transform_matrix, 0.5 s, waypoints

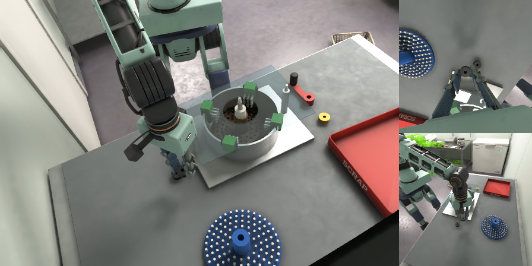R 638 -15 954, -1 0 -100, -58 -82 1, 29. Base. Camera 1020 76 1578, -60 -5 -80, 11 98 -14
matrix: 0.816 -0.577 -0.011 0.638 -0.577 -0.817 0.002 -0.015 -0.011 0.005 -1.000 0.954; gripper: 0.029
base: 0.000 0.000 0.000

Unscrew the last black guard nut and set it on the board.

matrix: 0.757 -0.653 -0.002 0.661 -0.653 -0.757 0.006 -0.023 -0.005 -0.003 -1.000 0.889; gripper: 0.020
